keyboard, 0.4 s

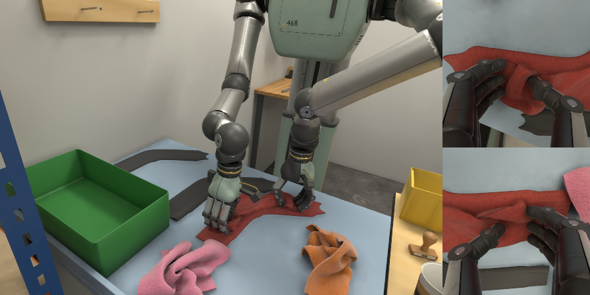R 32 484 552, -2 100 -3, -55 -3 -83, 29, tips 0 -25 144, 23 22 147, 0 22 146, -23 23 146. L 231 485 645, 0 100 -1, -100 0 -1, 30, tips 0 25 145, 23 -22 147, 0 -23 147, -23 -22 146. Base. Camera 506, 2 44 90, 100 -5 0

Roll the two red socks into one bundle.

R> a3 s4 z21 thumb 0 -6 1 index 0 5 0 middle 0 7 0 ring 0 7 1 L> d5 f1 z16 thumb 0 6 -1 index 0 -4 0 middle 0 -4 0 ring 0 -7 1
